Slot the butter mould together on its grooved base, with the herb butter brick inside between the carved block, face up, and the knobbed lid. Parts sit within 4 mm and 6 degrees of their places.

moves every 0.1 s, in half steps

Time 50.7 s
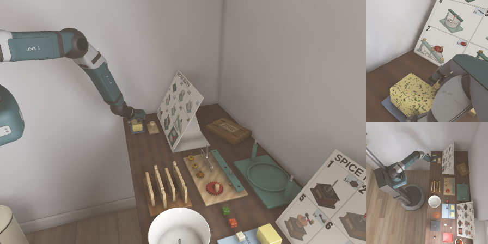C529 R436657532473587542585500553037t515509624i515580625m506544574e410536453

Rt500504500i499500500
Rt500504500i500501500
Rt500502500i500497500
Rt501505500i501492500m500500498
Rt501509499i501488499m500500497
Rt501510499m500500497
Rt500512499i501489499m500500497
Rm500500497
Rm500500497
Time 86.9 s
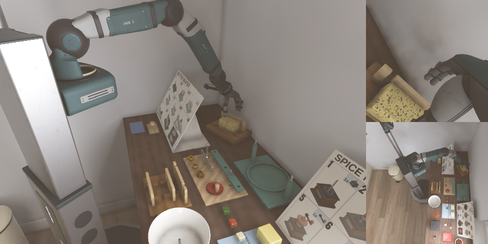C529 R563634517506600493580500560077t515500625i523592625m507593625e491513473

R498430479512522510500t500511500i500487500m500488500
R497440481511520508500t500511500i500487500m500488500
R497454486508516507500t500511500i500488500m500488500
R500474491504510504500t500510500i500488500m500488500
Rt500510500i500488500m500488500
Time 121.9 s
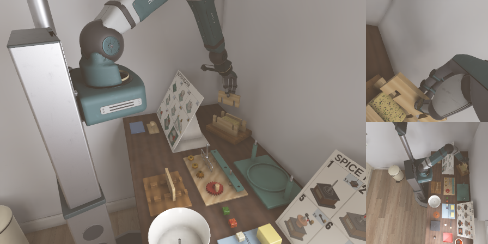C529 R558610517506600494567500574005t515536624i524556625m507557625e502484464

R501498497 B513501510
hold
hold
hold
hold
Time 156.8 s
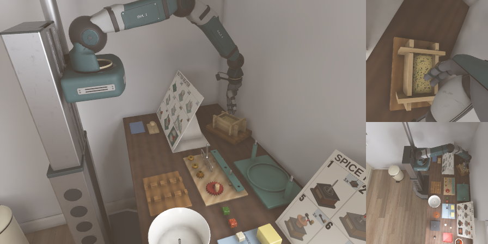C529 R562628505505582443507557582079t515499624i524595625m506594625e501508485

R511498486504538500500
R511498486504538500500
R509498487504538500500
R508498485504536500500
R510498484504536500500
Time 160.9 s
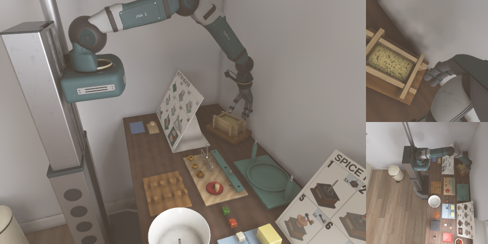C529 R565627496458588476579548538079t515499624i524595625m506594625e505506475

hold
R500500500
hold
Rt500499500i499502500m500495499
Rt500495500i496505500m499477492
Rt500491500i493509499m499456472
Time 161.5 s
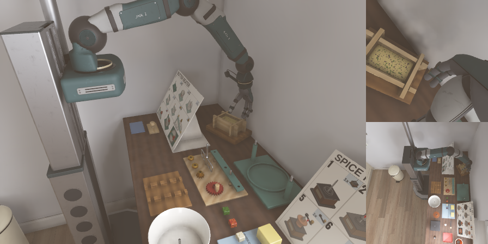C529 R565627496458587476579549538078t515498624i522597625m506585623e505507475

Rt500490499i493508498m500459457
Rm501476461
Ri498502499m501492477
Rm501498491
hold
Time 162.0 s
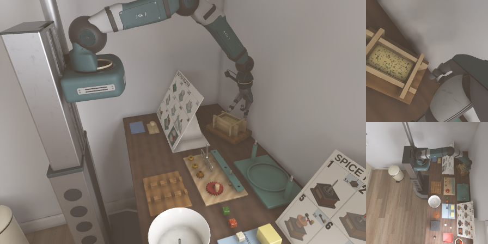C529 R565627496458587476579548538071t515488623i516605623m506544576e505507475

hold
hold
hold
R499480498504512494500t500508501i499485502
R498460496509522487500t500511501i499481502
R497446495511528481500t500515501i500484501
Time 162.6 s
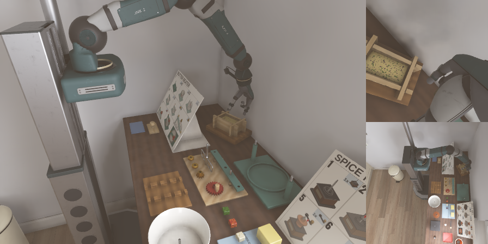C529 R565622496461591484585542532054t515497624i515590625m506544575e503501474

R496444496513530482500t500512500i500488500
R497444495513530482500t500512500i500488500
R497444495515530481500t500513500i500495500
R496444496518530482500t500511500i500495500
R496444496518528482500t500503500i500496500m500500499
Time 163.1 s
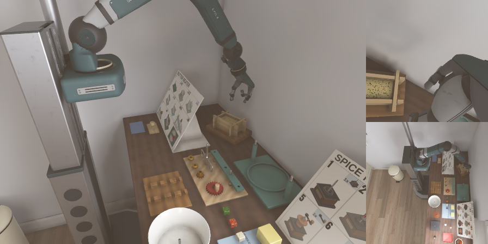C529 R565607496477597506597523510030t515515624i515578625m506544575e496484470

R497444495518528482500t500501500i500498500
R497446495519528484500t500501500i500497500
R496446496520528483500t501508499i501492499m500500498
R494446496522526482500t500502500i500498500m499500500
R494446496523526484500i500503500m500500501
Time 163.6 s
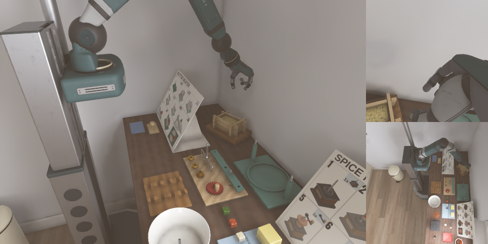C529 R564592495497596528599506488024t515519624i515572625m506543573e487471467

R496448496523524484500
R496456496520520486500t500499500
R496466497515514490500
R499482498509508495500
R500494500
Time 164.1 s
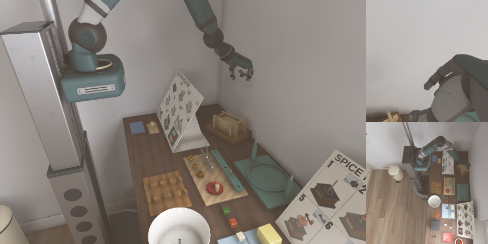C529 R564583495511591541597500475027t515517624i515576625m506543574e481465464

hold
hold
B499500501
B494500507
R500500500 B483500517
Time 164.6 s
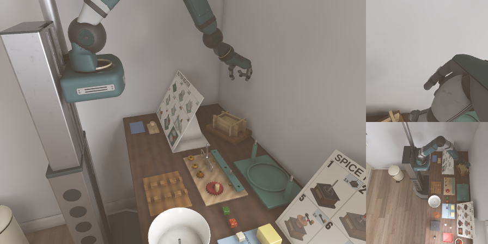C529 R562583496510591541597500476027t515517624i515576625m506544574e480465465

B471499530
R493496499 B459498543
R494496501 B450498552
B442497558
B437496565
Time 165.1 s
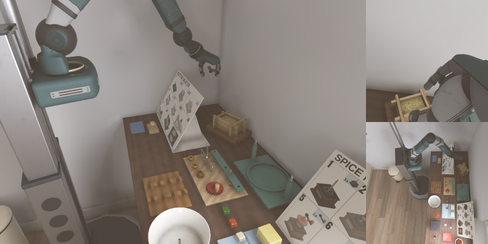C529 R527583514502591542600500494027t515517624i515576625m506544574e455465467

R497498499 B434496568
B434496567
B437496565
B441496561
B448497553
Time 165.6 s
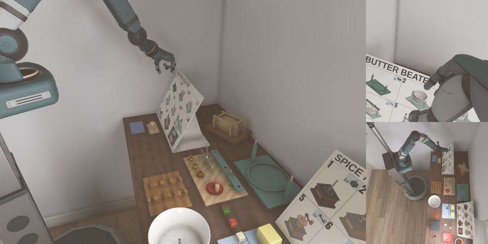C529 R476583526492591542598500519027t515517624i515576625m506544574e417465463

R503502501 B456498543
B467499532
R505502502 B479499521
hold
R504502503
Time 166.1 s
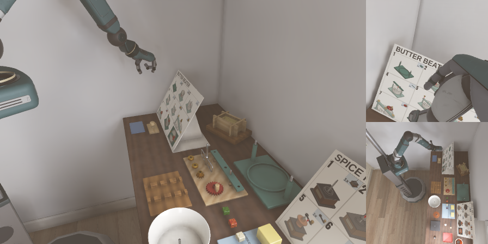C529 R458583526489591541596500527027t515517624i515576625m506544574e401465458

hold
hold
hold
R499500498
hold
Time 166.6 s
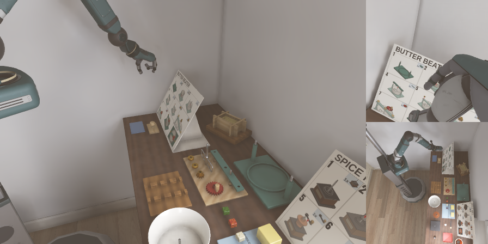C529 R459583526489591541596500527027t515517624i515576625m506544574e401465458

hold
hold
R500530496
R504564494500502500500
R505588493
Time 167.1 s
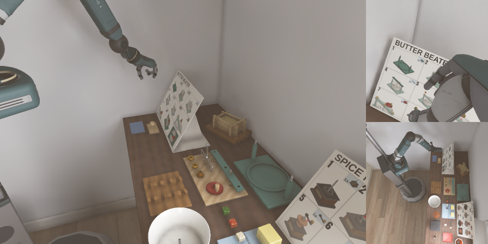C529 R459592525489591541597500526027t515517624i515576625m506544574e404469461

R504596491
R503600487502502499500
R504602487
R505602488500502500500
R505600488500502500500
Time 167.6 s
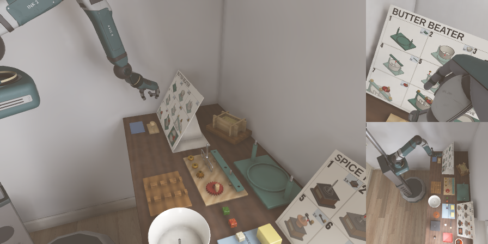C529 R460619523489591541597500525027t515517624i515576625m506544574e415487470

R504598487
R503596487502502499500
R504582489
R503562492500502500500
R502534495
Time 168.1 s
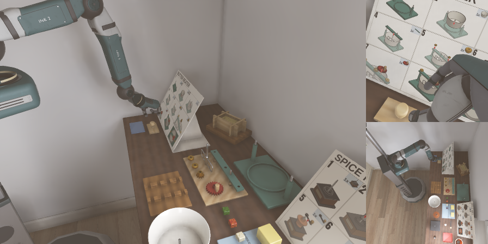C529 R460640521490591541597500523027t515517624i515576625m506544574e422507474

hold
hold
R502498499
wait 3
R502498499
hold
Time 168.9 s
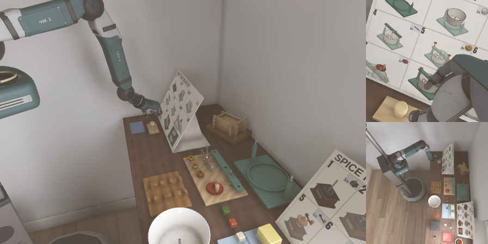C529 R461640520490591541597500523027t515517624i515576625m506544574e422509474

hold
hold
R496524518500496500500
R491548536500494500500
R490558539500494500500
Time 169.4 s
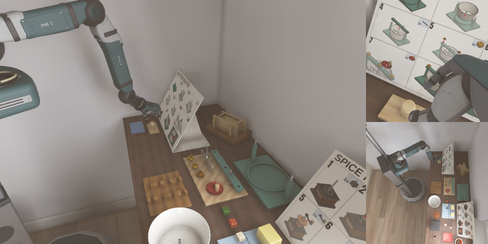C529 R460647525489591541597500526027t515517624i515576625m506544574e422514476

R490554530500494500500
R495546516
R496538506
R499524503
hold
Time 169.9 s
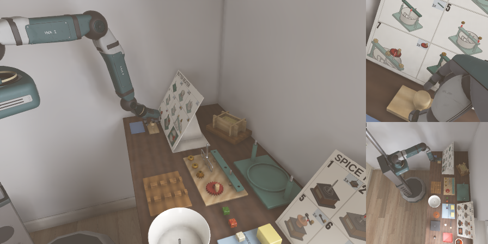C529 R458657528488591540596500528027t515517624i515576625m506544574e421525479

hold
Rt500505500i500495500
hold
Rt500505500i500495500
Rt500504500i500495500
Rt500504500i500495500
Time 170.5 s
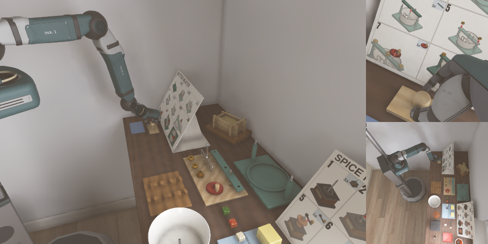C529 R459656528488591540596500528019t515523624i515571625m506544574e421525479

Rt500504500i500495500
Rt500504500i500495500
Rt500504500i500495500
Rt499500500i500495500
Rt500503499i500497499m500500499
Rt501508498i501493498m500500497
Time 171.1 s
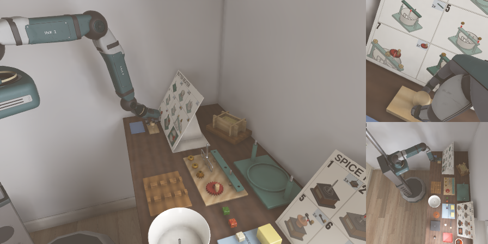C529 R459656528488591540596500528012t515526624i515564625m507544573e421525479

Rt501509498
Rt501510498i501492498m500500497
Rm500500497
Rm500500497
Rm500500497
Ri501491498m500500497
R500500496m500500497
R499500480500502500500m500500497
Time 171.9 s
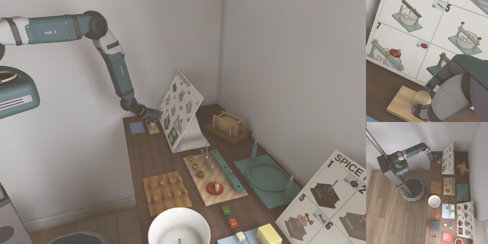C529 R459656528488591540596500528012t515527624i515564626m507544567e421525479

R500500464500506500500
R498500456500506500500m500500497
R500500455500506500500
R499500453500506500500
R499500453500508500500
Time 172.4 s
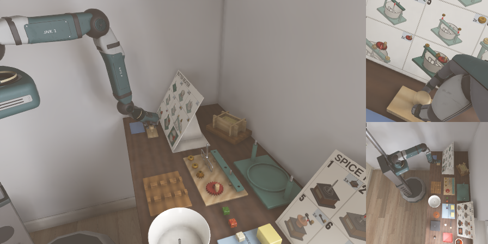C529 R458656517491591541597500522012t515527624i515564626m507544563e424523476

R499500453500508500500
R499500458
R501500470492496497500
R502498486483486497500
R501498497478478496500
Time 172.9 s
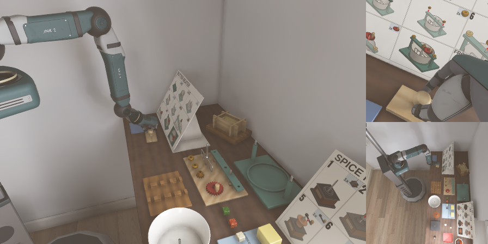C529 R458656508492593536597500523011t515527624i515564626m507544563e427521472

R500498504477474494500
R500498504478470491500
R500498504478470491500
R498500505479470490500
R498500505481470489500
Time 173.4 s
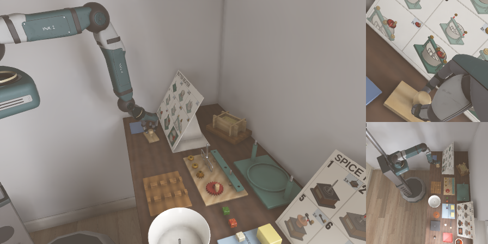C529 R458656508493599514588500548011t516527624i515564626m507544563e426518473

R497500504481470489500
R497500504482468487500
R497500504484468486500t499509498m500501500
R497500504484470486500
R496500504484470486500
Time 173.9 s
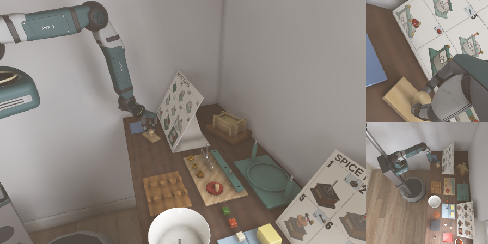C529 R458656509504600497571500571011t516528624i515564626m507545563e425517475

R495500503486470485500
R495500503487470482500
R496500502488470481500
R498500501490476485500
R498502501493484490500
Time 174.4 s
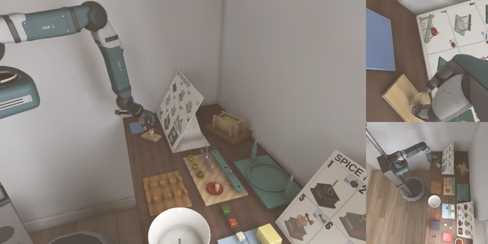C529 R458656509520597489550500587011t515528624i515564626m507545563e423518476

R498500501497492495500
R498500501499496498500
hold
R500500500500500500500
Rt500507498i501493498
Rt500502499i500498499
Rt500499500i500501500
Rt500497500i500503500
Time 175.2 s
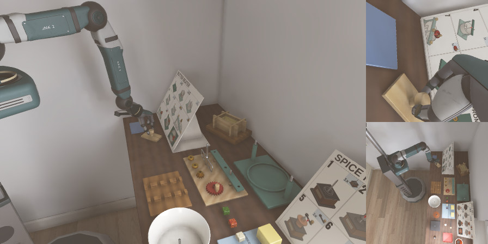C529 R458656509523596488546500589013t515526624i515565626m507545563e423518476

Rt500495500i500505500
hold
Rt500498500i500504500m500499504
Ri500502500m500499506
Rt500501500m500500506
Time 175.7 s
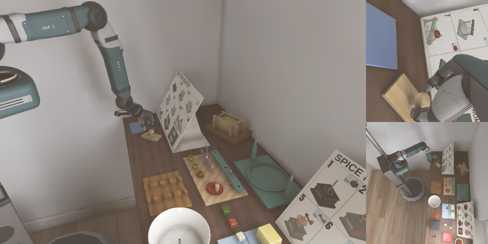C529 R458656509523596488546500589019t515523624i515571625m507544568e423518476

R504500498m499500506
R507502496500502500500t500505500i500495500m499500506
hold
R503500496t500504500i500494500
Rt500504500i500494500m500500501
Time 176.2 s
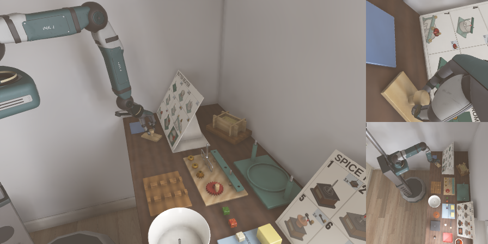C529 R459656508523596488547500588013t515527624i515567626m506544574e423518476

Rt500499500i500498500
R500500500t501504499i501495498m500500499
Rt501508498i501492497m500500497
Rt501510498i501492498
Ri501492498m500500497
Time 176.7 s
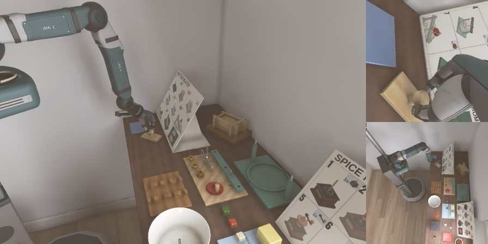C529 R459656508523596488547500588011t515528624i515565625m506544572e424518476

R500496500t501510498m500500497
R500478500i501490498m500500497
R501454502m500500497
R508428512i501490497m500500497
R515412521500498500500m500500497
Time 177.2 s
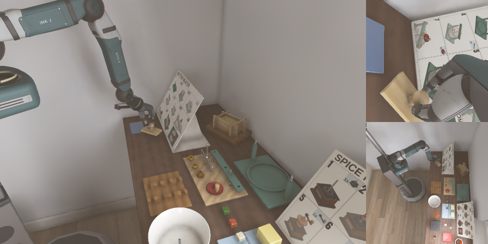C529 R460645510523596488547500588011t515528624i515564625m506544567e422510475

R520402530
R523398537m500500497
R527396540500498500500
R527396540
R527396540500498500500t500510497m500501499
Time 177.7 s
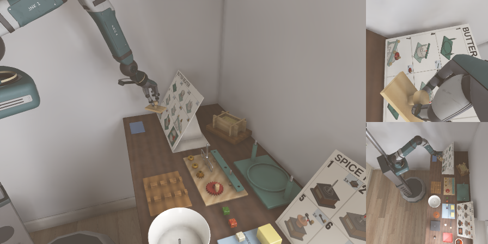C529 R466618520524596489545499589011t515528624i515564625m506544563e416490471

R527398540500498500500
R527396540
R526396538498498501500
R527396540
R526400538500498500500
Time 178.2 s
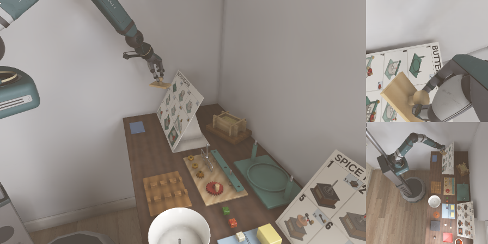C529 R473590530524596488543500590012t515528624i515564625m506545563e409476466

R523412533
R518434527
R510462515
hold
hold
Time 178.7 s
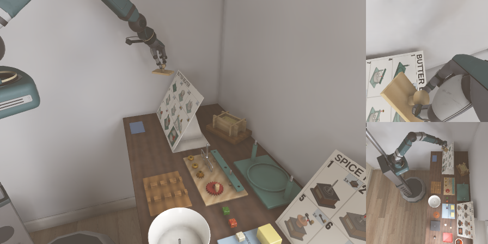C529 R476579535524596489543500590012t515528624i515564625m506545563e406472464

hold
hold
hold
R500502500
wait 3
B503500496
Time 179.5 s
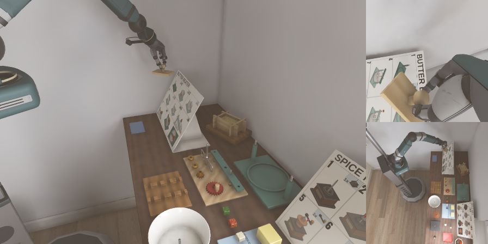C529 R476579535524596489543500590012t515528624i515564625m506545563e406472464

B512500484
B525499470
R507504501 B538499459
B547499453
B552498443
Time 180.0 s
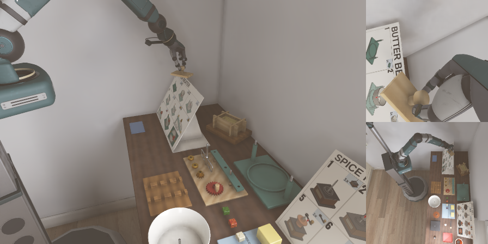C529 R504579525522596485556500583012t515528624i515564625m506545563e425472465

B554498437
B552498440
B546499447
B537500456
B525500469
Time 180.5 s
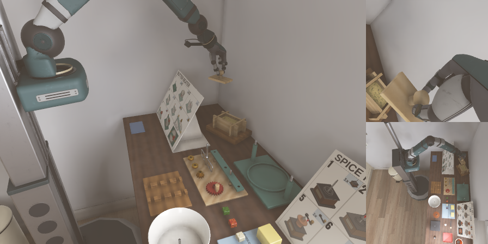C529 R546579506518597481572500569012t515528624i515564625m506545563e455472465

B512501485
R494496501
R494496501
hold
hold
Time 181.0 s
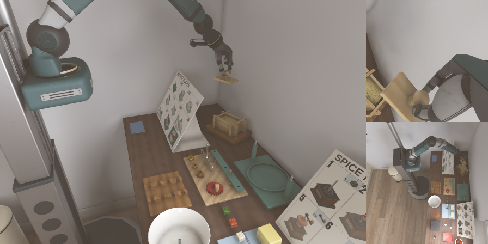C529 R550579504518596481574500568012t515528624i515564625m506545563e459472465

hold
hold
hold
hold
hold
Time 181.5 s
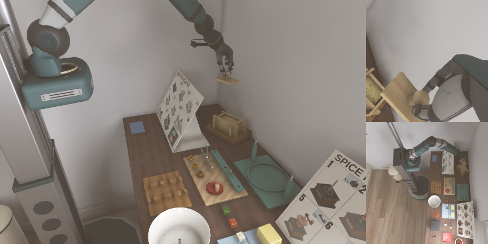C529 R550579503518596481574500567012t515528624i515564625m506545563e459472464

hold
R506532508 B500500500
R513566518503500501500
R519590524
R522598527
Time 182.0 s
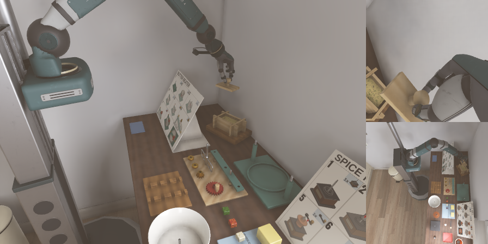C529 R553591506517597481574500567012t515528624i515564625m506545563e464481467

R520600526504502498500
R520600526504502498500
R521602528504502500500
R521600528
R518586522504500498500
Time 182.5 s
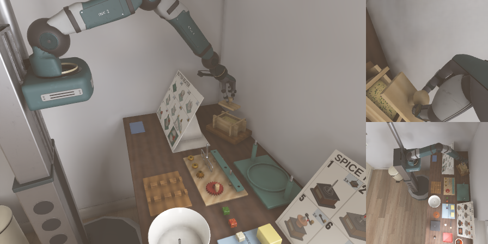C529 R559618513516597484575499566012t515528624i515564625m506545563e474504474

R513568518
R508538512
R503512505
hold
hold
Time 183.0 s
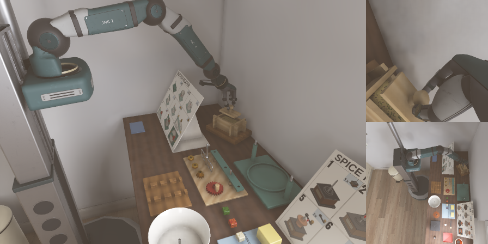C529 R560627516517597485575497566012t515528624i515564625m506545563e476514475

hold
R500500500
R500512500
R502532499503502501500
R502542499
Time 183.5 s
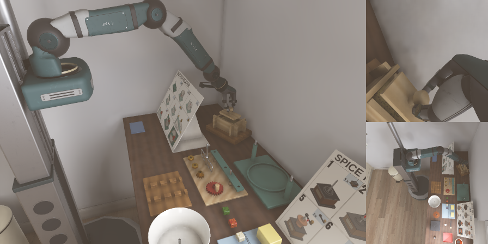C529 R561631516516598485576497565012t515528624i515564625m506545563e476516475

R499538498502502499500
R498528501
R499522503
R497518504
R498508501
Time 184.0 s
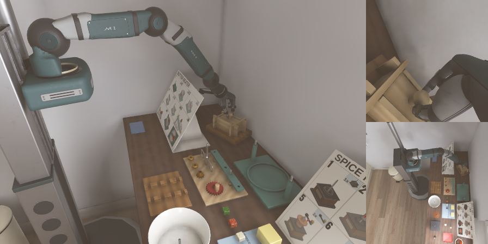C529 R560638516517598486576496565011t514528624i515564625m506545563e477523476

hold
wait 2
Rt501505499i501495499
Rt500499500i500499500
Rt500498500i500502500
Rt500496500i500504500
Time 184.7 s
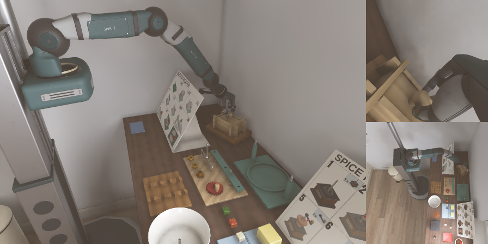C529 R560638516517598486576496565014t514526624i515566625m506545563e477523476

Rt500491500i500509500m500500502
Rt501492500i500509500m500500506
Rt501495500i500506500
Ri500502500m500500506
Rm500499505
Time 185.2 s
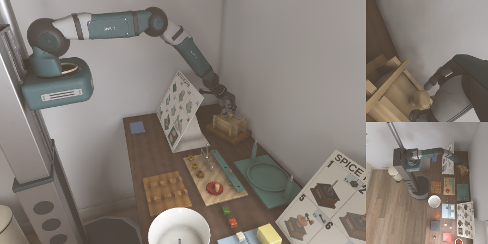C529 R560638516517598486576496565026t515518624i515575625m506544570e477523476

Rm500499505
hold
R500498500
hold
hold
